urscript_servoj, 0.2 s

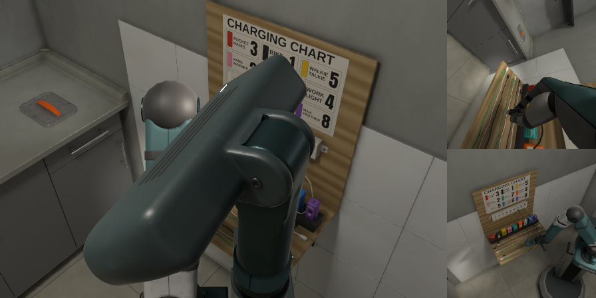R joints 91 33 135 -32 -36, 46 -465 1002, -35 -21 -91, 46 -89 3, 1, tips 16 33 125, 18 55 127, 6 45 63. Torso joints 784. Base. Camera -27 389 1989, -1 -74 -67, -100 1 0
servoj([1.5829, 0.5696, 2.3556, -0.5625, -0.6241])
rq_move(251)
set_thumb([0.016, 0.033, 0.125])
set_index([0.018, 0.055, 0.127])
set_middle([0.006, 0.045, 0.063])
set_torso([0.784])
set_base([0.000, 0.000, 0.0000])

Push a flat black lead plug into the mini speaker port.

servoj([1.5828, 0.5701, 2.3548, -0.5621, -0.6247])
rq_move(255)
set_thumb([0.019, 0.051, 0.119])
set_index([0.019, 0.037, 0.120])
set_base([0.045, -0.002, -0.1003])
